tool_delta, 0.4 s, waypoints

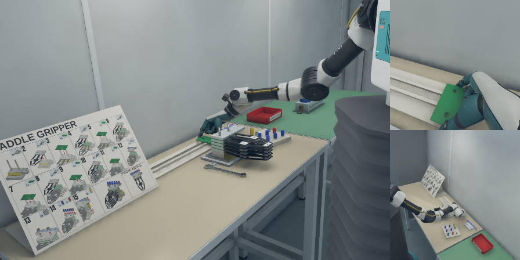R 24 522 1376, -34 85 -40, -77 0 64, 60, tips 15 -4 125, 15 98 126, 7 44 67, -10 41 59, -21 40 53. Base. Camera 1394, -2 33 94, 100 7 0

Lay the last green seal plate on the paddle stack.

R506500491500500501485t500512502i500488503m500501496r500501498l500501498 B500500500
